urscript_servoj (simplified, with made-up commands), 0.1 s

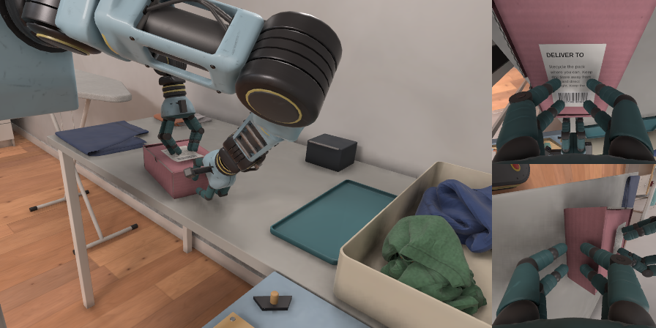R joints 67 70 -110 116 119 -17 -69, 381 -129 43, 20 74 -64, 17 62 77, 17, tips 19 -17 131, 19 17 131, -19 17 131, -19 -17 131. L joints 90 24 -110 101 94 -55 -122, 415 -9 90, -4 -28 -96, 96 -26 3, 35, tips 19 26 132, 19 -26 132, -19 -22 131, -19 23 131. Torso joints 706. Base. Camera -136 -698 404, 71 60 -38, 66 -75 5
right: servoj([1.1640, 1.2233, -1.9124, 2.0230, 2.0784, -0.3021, -1.2095])
right: rq_move(215)
right: set_thumb([0.019, -0.017, 0.131])
right: set_index([0.019, 0.017, 0.131])
right: set_middle([-0.019, 0.017, 0.131])
right: set_ring([-0.019, -0.017, 0.131])
left: servoj([1.5743, 0.4264, -1.9178, 1.7585, 1.6339, -0.9675, -2.1268])
left: rq_move(174)
left: set_thumb([0.019, 0.026, 0.132])
left: set_index([0.019, -0.026, 0.132])
left: set_middle([-0.019, -0.022, 0.131])
left: set_ring([-0.019, 0.023, 0.131])
set_torso([0.706])
set_base([0.000, 0.000, 0.0000])

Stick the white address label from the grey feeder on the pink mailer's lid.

right: servoj([1.1636, 1.2243, -1.9094, 2.0221, 2.0832, -0.3065, -1.2118])
left: servoj([1.5682, 0.3469, -1.9266, 1.7183, 1.6448, -0.9446, -2.0933])
left: rq_move(173)
left: set_thumb([0.019, 0.027, 0.133])
left: set_index([0.019, -0.025, 0.132])
set_torso([0.705])
